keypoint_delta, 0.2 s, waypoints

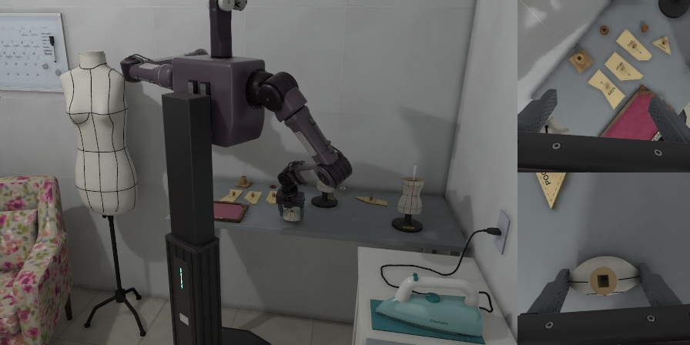R 143 784 1650, 12 94 32, 93 1 -36, 80. L -146 424 1932, 34 92 16, 40 1 -91, 110. Base. Camera 816, 0 34 94, 100 0 0

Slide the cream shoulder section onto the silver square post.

R515469501505501499496501502 L500500500500500500500500500 B500500500
